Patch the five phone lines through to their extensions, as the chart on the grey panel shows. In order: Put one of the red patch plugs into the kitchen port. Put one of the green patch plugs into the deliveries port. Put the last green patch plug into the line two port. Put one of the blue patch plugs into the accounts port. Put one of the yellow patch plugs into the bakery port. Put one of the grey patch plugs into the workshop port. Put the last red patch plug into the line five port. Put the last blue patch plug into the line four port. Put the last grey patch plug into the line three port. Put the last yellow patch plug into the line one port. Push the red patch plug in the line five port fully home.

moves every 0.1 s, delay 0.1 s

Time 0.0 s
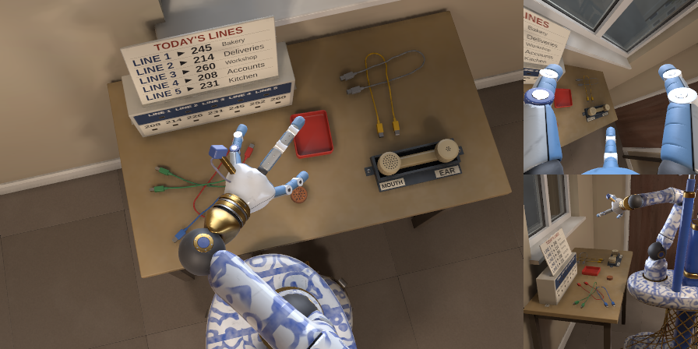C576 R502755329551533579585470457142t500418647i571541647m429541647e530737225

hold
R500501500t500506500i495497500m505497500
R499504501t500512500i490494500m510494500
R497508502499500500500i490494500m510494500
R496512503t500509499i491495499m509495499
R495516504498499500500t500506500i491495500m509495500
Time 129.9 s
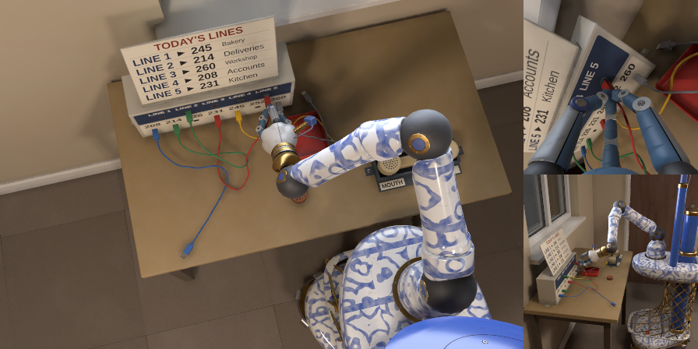C576 R499851381483550585510587451000t500495648i505505649m492505647e571765336

R500499501t500510495i487491492m511493494
R499499504t500519488i476484481m522487483
R499500507t500527480i466479468m532481471
R499500509t500527480i466478467
R499500510
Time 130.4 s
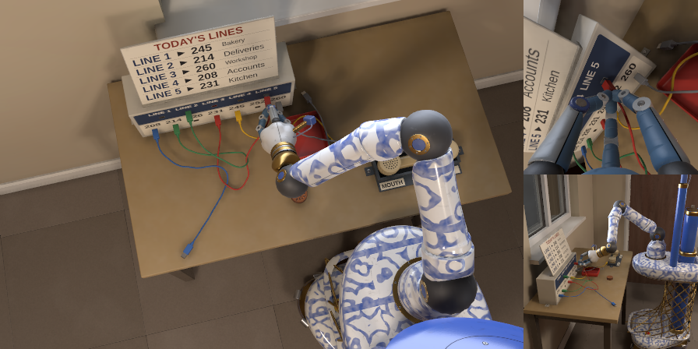C576 R499851381482550585510587451000t500497646i505506648m493505647e571766336

R499499511
R499499513t500525482
R499500514
R499500514i467477468m533480470
R499500515
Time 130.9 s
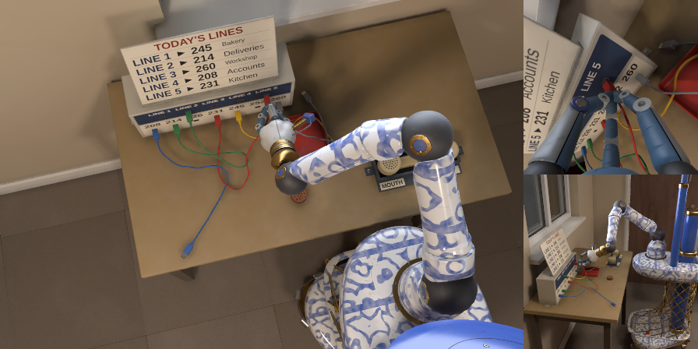C576 R499851382482551584511586450000t500498646i504507648m492506648e571765336

R499500516
hold
hold
hold
hold
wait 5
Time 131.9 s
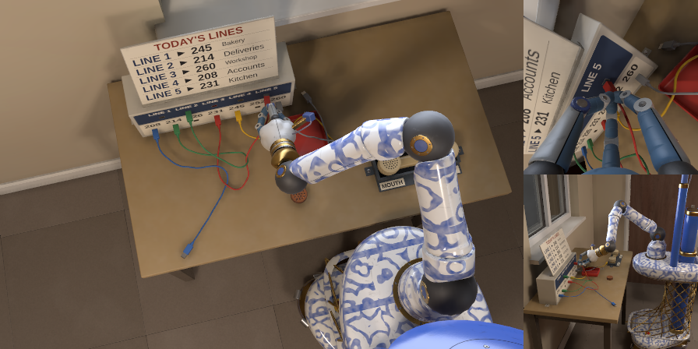C576 R499851382482552584511586450000t500499645i504508648m492507648e571765336

hold
hold
hold
hold
hold
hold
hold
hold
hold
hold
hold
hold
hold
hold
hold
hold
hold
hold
R499501517
R500501517
R500501518
R499501519
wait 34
R500502516
R500503514
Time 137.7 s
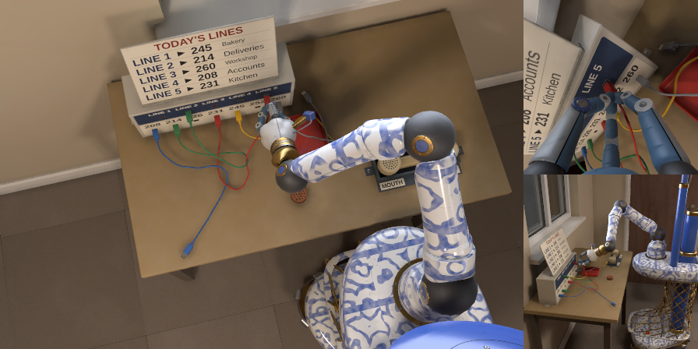C576 R499851382482552584511586450000t500500645i503509647m491507648e572765336

R501504512
R502504511
R502504512
R502504512
R502504513
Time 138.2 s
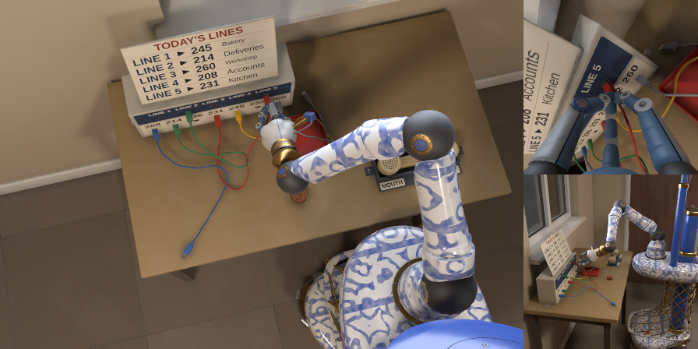C576 R499851382482551584511586451000t500500645i503508647m491506648e572765337

R501503514
R500503516
R500503517
R500503518
R500503518
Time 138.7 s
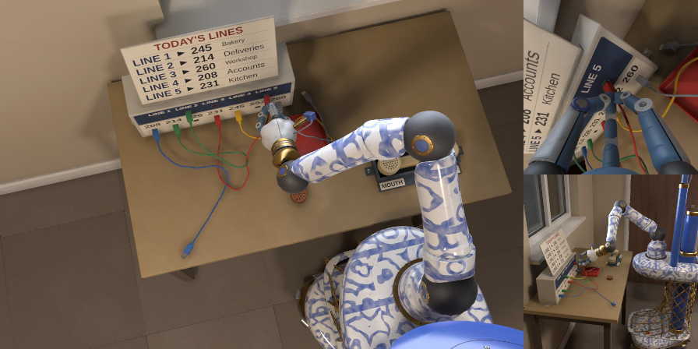C576 R499851383481551584511586450000t500500645i503509647m490506648e572765336

hold
hold
hold
hold
hold
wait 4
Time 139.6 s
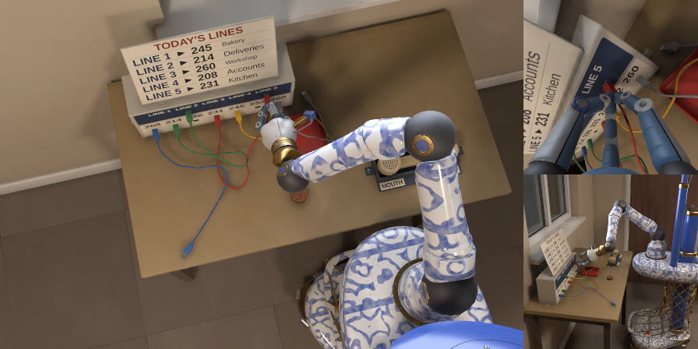C576 R499851383481551584511586450000t500500645i503509647m490505648e572765337

hold
hold
R500504517
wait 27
R500504512
R501503508
R502502504
R502502500
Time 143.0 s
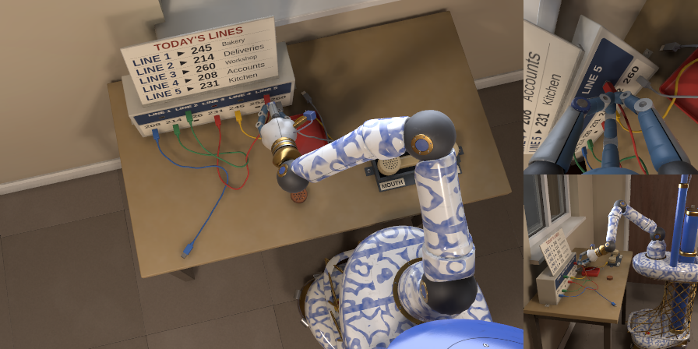C576 R499851383481551584511586451000t500500645i503509647m490505648e572765336

R503503500
R503503500
hold
hold
hold
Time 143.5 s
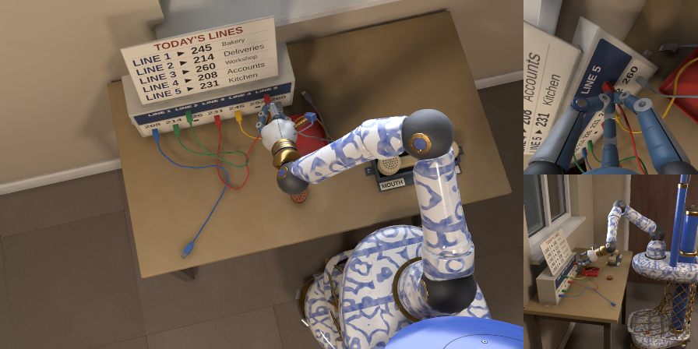C576 R499851382482549585510587452000t500499645i503508647m490503648e571765336

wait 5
Rt500519487i473478475m531485476
R501502501t500516490i477480481m526488481
Rt500512493i482483486m522491486
Rt500508495i487486490m517494490
Rt500504498i492489495m511497495
Ri492490494
Ri492490494
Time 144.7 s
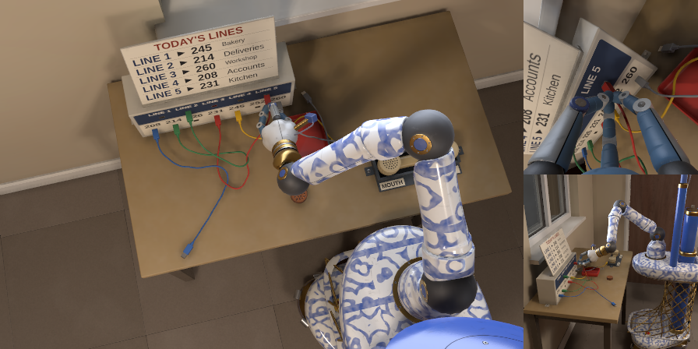C576 R500851382482549585510587452000t500496647i503507648m490502648e571765336

Rm512497494
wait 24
Ri491491494
R500501500t500503498i494493495m509499495
Rt500494499i503498497m501503497
R500502499t500486500i511503498m495507498
Rt500485500i513504499m493507499
Rt500489501m493507501
Rm494504501
Ri503501500m498502500
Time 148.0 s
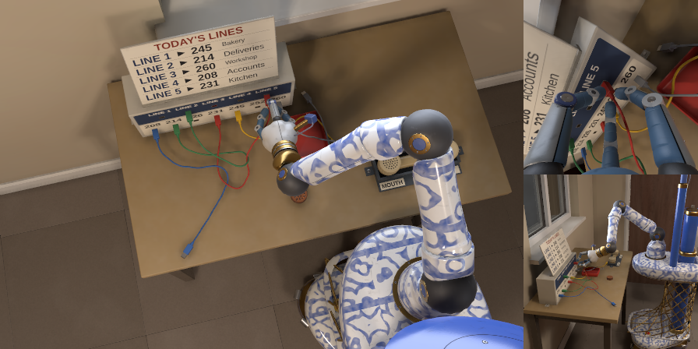C576 R500851382483550585510587451021t500481646i515510646m484509647e571765336

hold
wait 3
R499500500t500505500i497498500m503498500
R498501500t500506500m504498500
Ri496498500m504498500
Rt500506500i496498500m504497500
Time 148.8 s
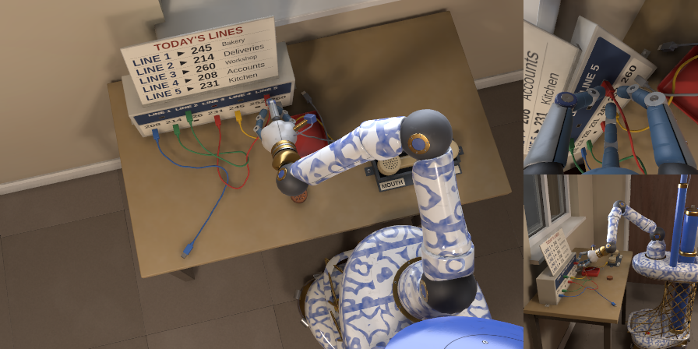C576 R499852382483550585510587451018t500485647i515509646m485509646e571766337

R500500500t500506500i496498500m504497500
Rt500506500i496497500m504497500
Rt500506500i496497500m504498500
Rt500506500i496497500m504498500
R500500501t500506500i496497500m505497500
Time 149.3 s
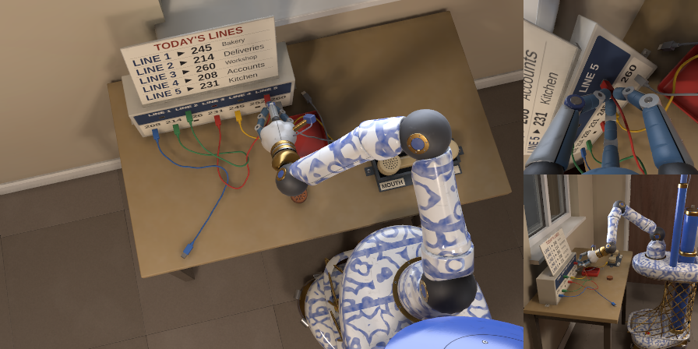C576 R499852382483550585510587451004t500493647i510506647m490506647e570766337

Rt500506500i495497500m505497500
Rt500503499i498499499m503498499
Rt500509495i491495494m510494494
Rt500509495i490494494m511493494
hold
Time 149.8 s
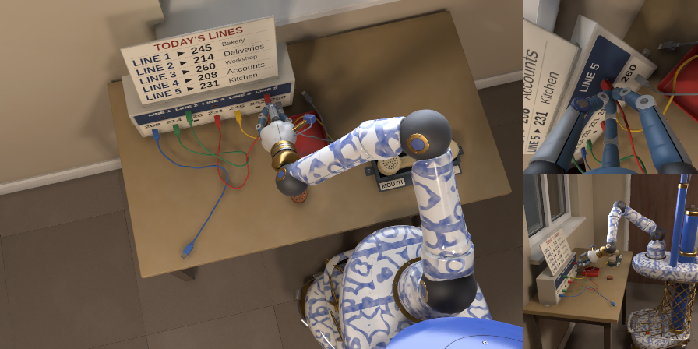C576 R499852382482550585510587452000t500497648i508504647m492505648e570766337

hold
R500501503
R499500506
R499500508
R499501509
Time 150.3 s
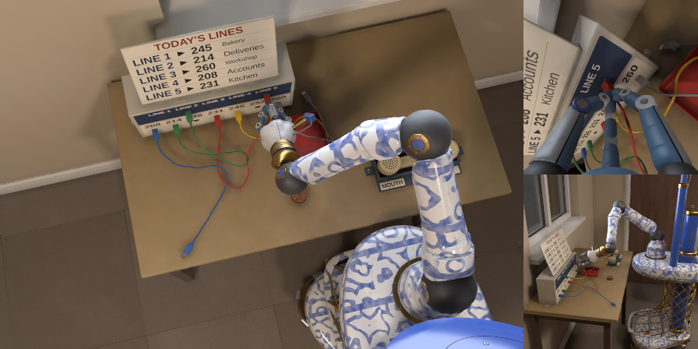C576 R499851383482550585510587451000t500499647i507505647m492504647e571766337

R499501509m509495495
R499501510
R499502511
R499502511
hold
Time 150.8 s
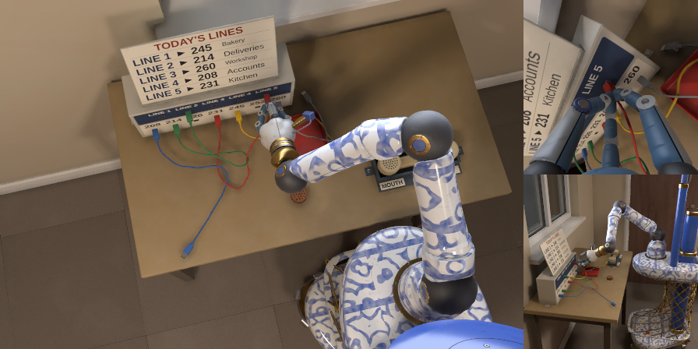C576 R499851383482550585511587451000t500501646i508506647m492505648e571766336

hold
R500501506t500502498i492494495m508495495
R501500501t500492500i499498497m501499497
R502500499t500482501i507503499m493504499e501502502
R501500499t500481501i510506500m490506499
R501499496t500484501m490507500
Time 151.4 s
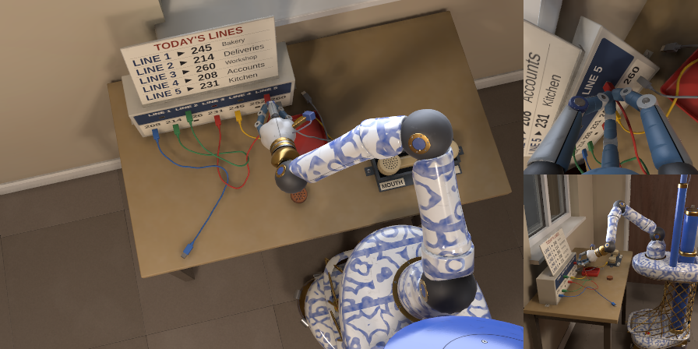C576 R499851383483550585510587451007t500490646i511506646m489506646e571766337

R501498493
R501498495i503501500m497502500
Rt500499500
hold
Rm501500500
hold
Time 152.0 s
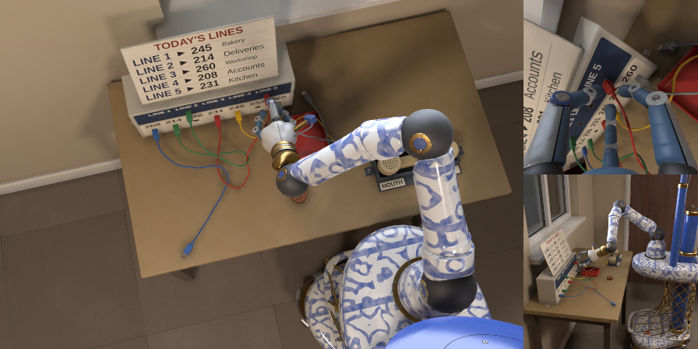C576 R499850381483550585510587452027t500478646i519510646m481511646e571765336

R501498496500499500500
R501495491500496500500
R499492485499492500500
R496491479499487499500
R491490473499480499500
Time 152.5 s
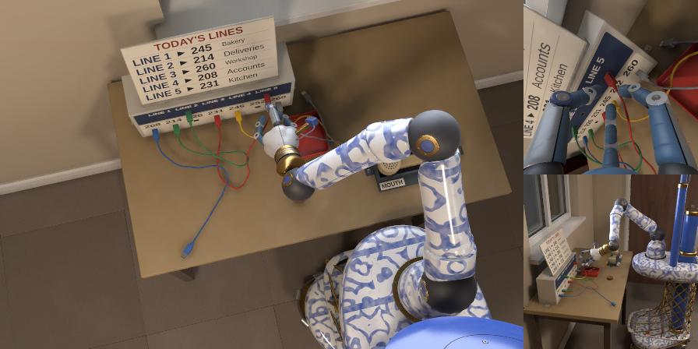C576 R498847375473550582517586452027t500478646i519510646m482511646e575760334

R486490469499475500500
R482492467499470499500
R478496466498466498500
R477500467498465499500
R477502468499464499500
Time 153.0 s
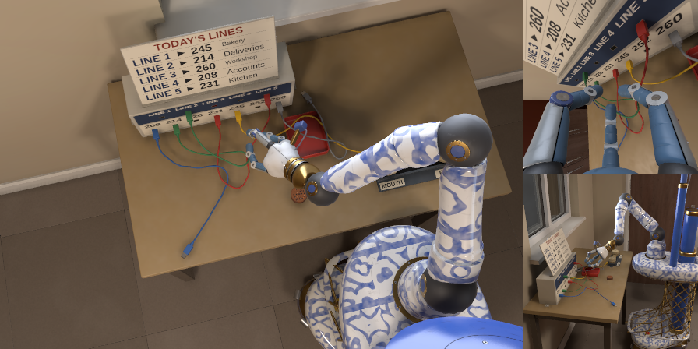C576 R486844356434553553542585467027t500478646i519510646m482511646e587755331

R477505468499463498500
R477507469499463498500
R477508470499464499500
R476508470499464499500
R475510470499464498500
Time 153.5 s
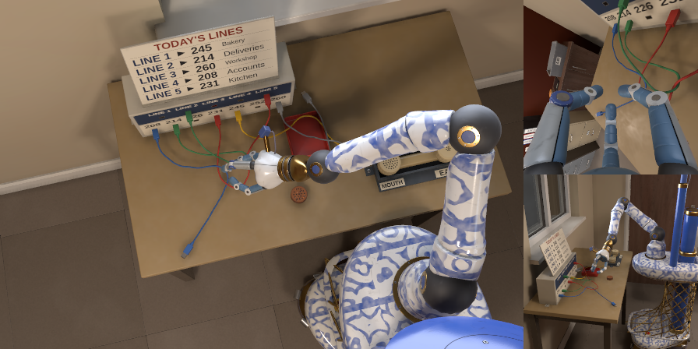C576 R472848337417556500556583501027t500478646i519510646m482511646e592767340

R475514470500464498500
R474521469500464498500
R473527468500465499500
R473532469501468499500
R475534470501471499500
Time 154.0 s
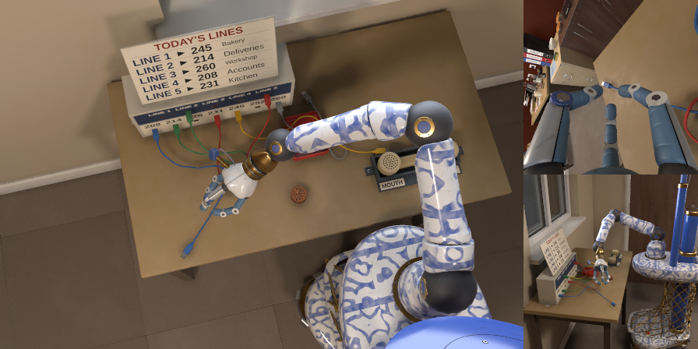C576 R458861318437559450546581537027t500478646i519510646m482511646e572788348

R480530473501477499500
R484524477501483499500e463528492
R489516484501489499500e475520493
R493509491500494500500
R497504496500498500500
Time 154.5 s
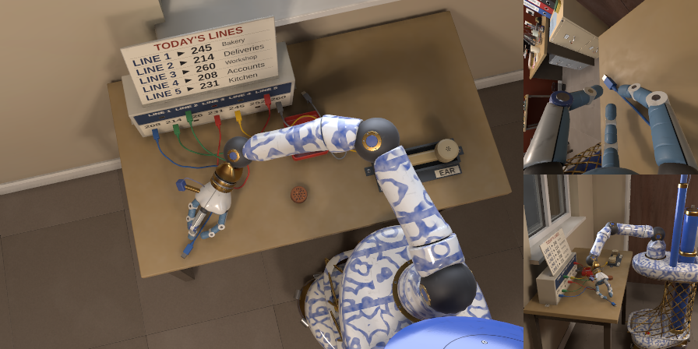C576 R451873307455560434533580550027t500478646i519510646m482511646e554802345

hold
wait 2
R500499500
hold
R500498500
hold
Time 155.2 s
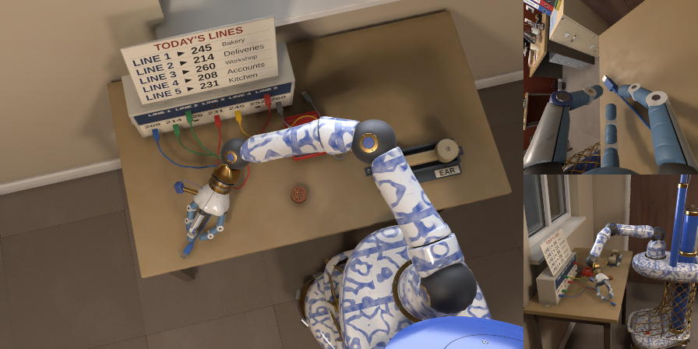C576 R450873307455560434533580550027t500478646i519510646m482511646e553802345

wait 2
R500500499
R499501497
R498502496
R498503496
R498503496
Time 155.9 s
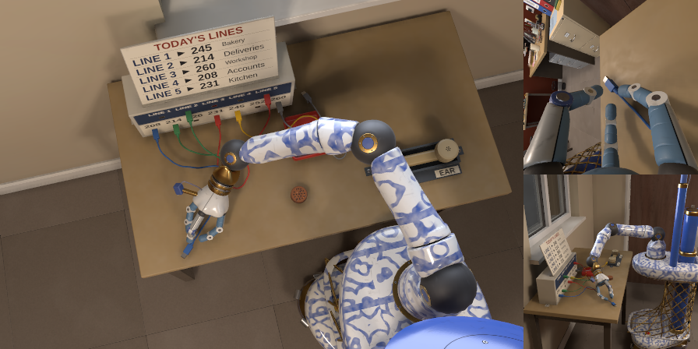C576 R450873306455560434533580550027t500478646i519510646m482511646e553802344

R498502495
R499502495
R499502496
R498502496
R498502496
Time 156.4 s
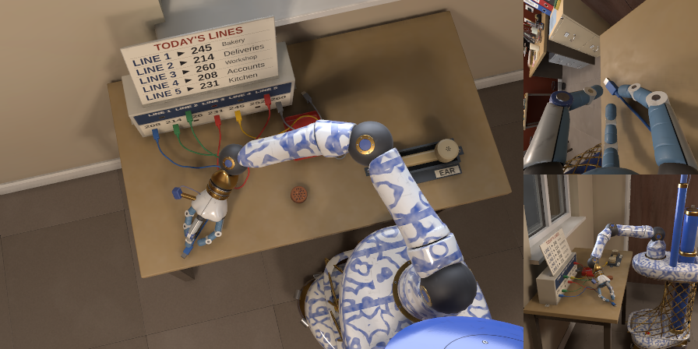C576 R449875303455560434533580550027t500478646i519510646m482511646e551803344

R499502496500501500500
R499502496
R498503497
R498504497
R499504498
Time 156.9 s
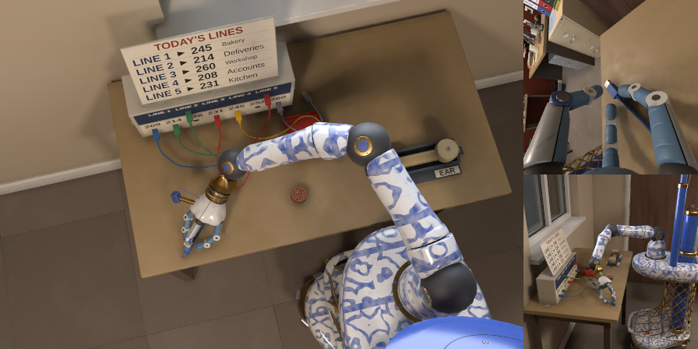C576 R448876301455560434534580550027t500478646i519510646m482511646e550804343

R500504499
R500503499
R500503500
R500503500
R500499499m499501501
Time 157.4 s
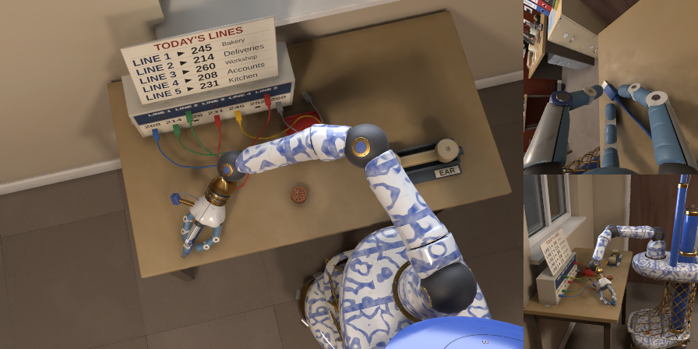C576 R448878301455560434534580550026t500478646i519509646m482509646e550805343

Rm499502501
Rm499502501
hold
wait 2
R498500498500499500500
R496500495500498500500t500502500i498499500m502500500
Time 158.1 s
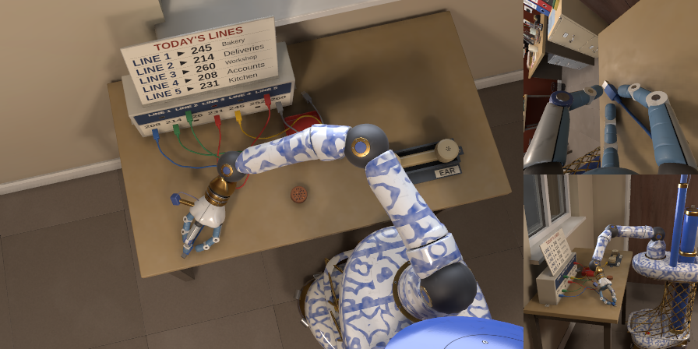C576 R447878300455560434534580550027t500478646i518510646m482510646e549805343

R496500495t500505500i496498500m504498500
R497501496500499500500
Rt500505500i496498500m504498500
R500502499t500505500i496498500m504498500
R500502500t500505500i496498500m504498500
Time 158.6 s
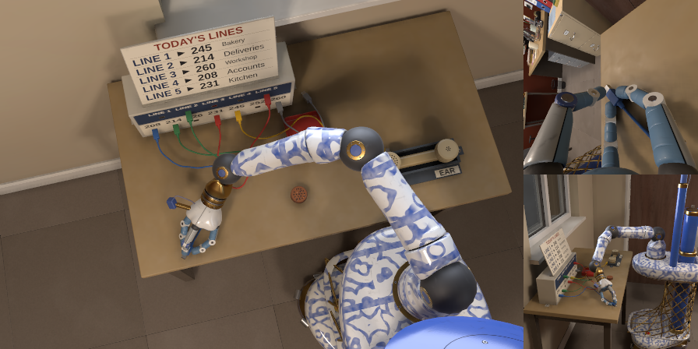C576 R446878298457560433533580551016t500485646i515508647m486508647e547805342

Rt500505500i500501500m500501500
R500501500t500501500i498500499m502500499
Rt500503498i493498497m507498497
Rt500507495i486494493m514494493
Rt500513492i479490488m520490488
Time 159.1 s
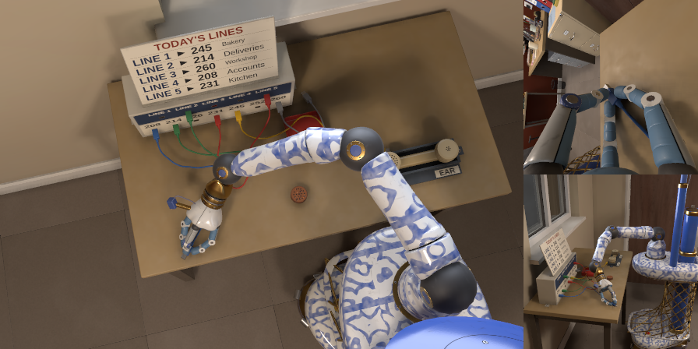C576 R446879298457560433533580551009t500491645i513505646m487505646e547806342

Rt500512493i478490487m522490487
Rt500509495
Rt500508496i479492487m522492487
Rt500507496
hold
Ri478492487
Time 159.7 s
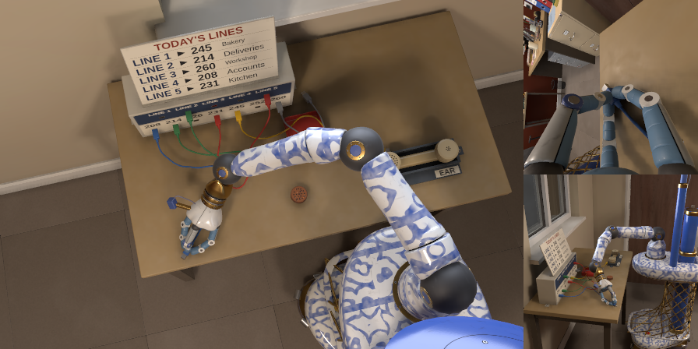C576 R446879298457560433533580551005t500494643i513504646m487503646e547806342

Rm522493487
hold
R500500500i478493487
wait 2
R501496501500501500500
R503492503500503500500m523493486
R505487506500505500500
R506482509500508500500
R509480514500514500500i477493486m523494486
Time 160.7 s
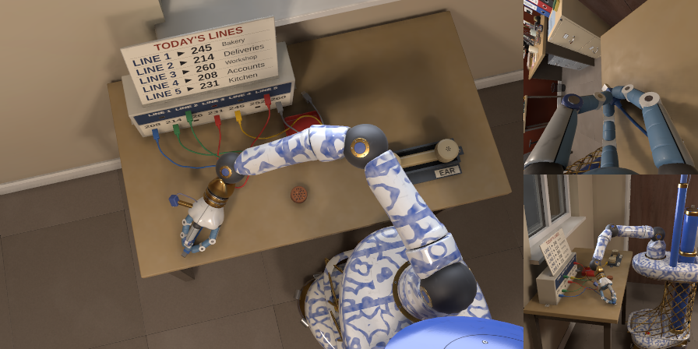C576 R447875301453560436536580549005t500494643i513504646m488503646e552800344

R513480520499519501500
R516481525499523501500
R517483529500526500500i477494486
R517486530500527500500
R517489529499528501500
